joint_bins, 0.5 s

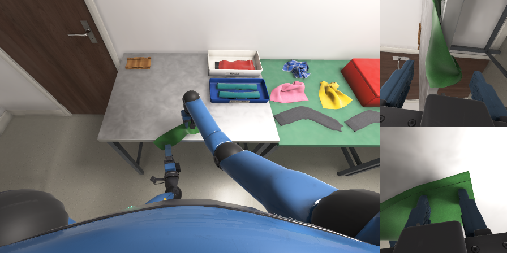R joints -23 32 54 0 -86 8, 577 -6 16, 0 0 -100, 25 -97 0, 44. L joints -49 -17 80 -93 -56 25, 420 109 -3, 96 16 -22, -22 -3 -97, 85. Torso joints 771. Base. Head 0 60. Camera 96 0 830, 50 0 -87, 0 -100 0

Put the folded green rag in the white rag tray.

128 128 128 128 128 128 120 119 152 88 118 95 153 229 128 128 128 128 128 128
